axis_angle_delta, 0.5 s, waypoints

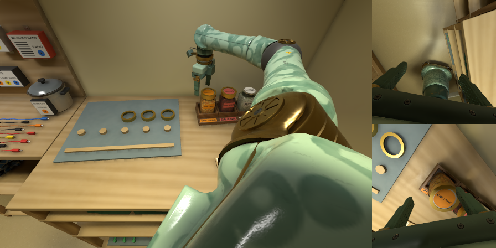R 353 -667 174, -1 -1 -100, -6 -100 1, 89. L 570 149 186, -3 0 -100, 0 -100 0, 110. Base. Head -59 45. Camera 87 -71 581, 36 -61 -70, -86 -51 0

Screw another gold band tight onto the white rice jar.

right position: 6.5 5.1 -1.1; rotation: 0.01 0.00 1.00 31.6
left position: 0.0 0.0 0.0
base: 0.0 0.0 0.0
